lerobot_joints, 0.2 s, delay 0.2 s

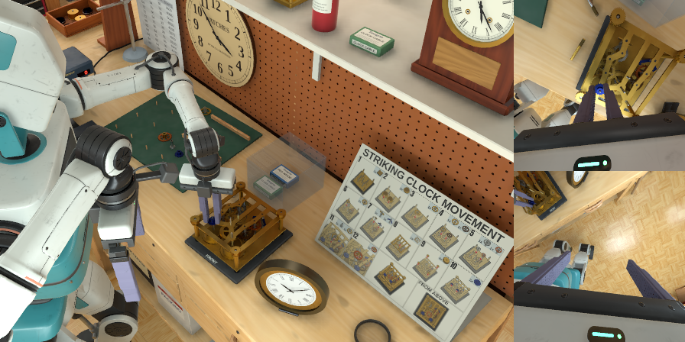R joints 158 55 -114 109 -43 110 -125, 301 -265 411, 0 0 -100, 0 -100 0, 128. L joints 88 29 -91 104 -92 88 -30, 429 89 102, 0 0 -100, 97 -26 0, 19. Torso joints 353. Base. Camera 465 -866 1199, 6 71 -70, 100 -10 -1
{"right_j1.pos": 158.1, "right_j2.pos": 54.7, "right_j3.pos": -113.6, "right_j4.pos": 109.0, "right_j5.pos": -43.2, "right_j6.pos": 109.8, "right_j7.pos": -125.3, "right_grip.pos": 100, "left_j1.pos": 88.4, "left_j2.pos": 28.9, "left_j3.pos": -91.1, "left_j4.pos": 103.9, "left_j5.pos": -92.0, "left_j6.pos": 88.4, "left_j7.pos": -30.0, "left_grip.pos": 15, "t1.pos": 352.7, "forward.pos": 0.0, "left.pos": 0.0, "turn_left.pos": 0.0}

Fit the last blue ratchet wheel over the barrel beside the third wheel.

{"right_j1.pos": 158.2, "right_j2.pos": 54.5, "right_j3.pos": -113.6, "right_j4.pos": 109.0, "right_j5.pos": -43.1, "right_j6.pos": 109.7, "right_j7.pos": -125.2, "right_grip.pos": 100, "left_j1.pos": 91.6, "left_j2.pos": 35.3, "left_j3.pos": -88.3, "left_j4.pos": 108.7, "left_j5.pos": -88.2, "left_j6.pos": 91.9, "left_j7.pos": -31.7, "left_grip.pos": 23, "t1.pos": 352.7, "forward.pos": 0.0, "left.pos": 0.0, "turn_left.pos": 0.0}
